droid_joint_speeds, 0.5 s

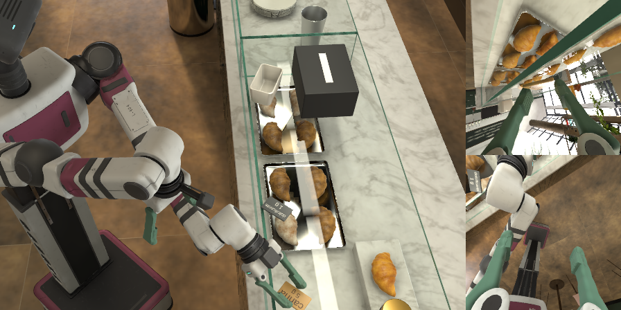R joints 114 7 6 -156 115 -159, 526 9 1331, 0 0 -100, 0 -100 0, 100. L joints 66 -3 33 -18 -45 -148, 756 126 1119, 82 5 -57, -6 100 0, 40. Torso joints 880. Camera 968 -319 2220, -40 47 -79, 75 66 0

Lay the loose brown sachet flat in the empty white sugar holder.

[0.00, 0.00, 0.00, 0.00, 0.01, 0.00, 0.00, -0.01, 0.02, 0.13, 0.03, -0.13, -0.03, 0.65, 0.000]
